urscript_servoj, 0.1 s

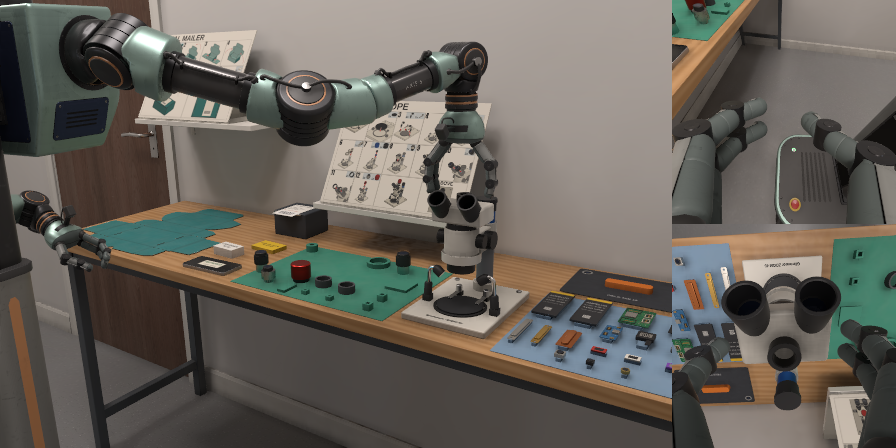R joints 37 63 54 48 -105 -116, 434 -711 265, 1 0 -100, 12 99 0, 98, tips 0 -58 145, 12 57 147, -12 57 147. L joints -35 17 115 77 -79 -8, 218 92 66, 0 -88 -47, -100 0 0, 30, tips 0 24 145, 12 -23 146, -12 -23 146. Torso joints 769. Base. Camera -714 -1093 532, 83 48 -27, 49 -87 -3
servoj([0.6415, 1.0945, 0.9411, 0.8365, -1.8259, -2.0241]) # right
rq_move(57) # right
set_thumb([0.000, -0.058, 0.145]) # right
set_index([0.012, 0.057, 0.147]) # right
set_middle([-0.012, 0.057, 0.147]) # right
servoj([-0.6189, 0.2903, 1.9987, 1.3505, -1.3712, -0.1332]) # left
rq_move(195) # left
set_thumb([0.000, 0.024, 0.145]) # left
set_index([0.012, -0.023, 0.146]) # left
set_middle([-0.012, -0.023, 0.146]) # left
set_torso([0.769])
set_base([0.000, 0.000, 0.0000])

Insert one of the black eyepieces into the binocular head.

servoj([0.6844, 1.1015, 0.9463, 0.8185, -1.8702, -2.0292]) # right
rq_move(85) # right
set_thumb([0.000, -0.053, 0.145]) # right
set_index([0.012, 0.046, 0.147]) # right
set_middle([-0.012, 0.046, 0.147]) # right
servoj([-0.6183, 0.2889, 1.9990, 1.3487, -1.3723, -0.1320]) # left
rq_move(194) # left
set_index([0.012, -0.023, 0.147]) # left
set_middle([-0.012, -0.023, 0.147]) # left
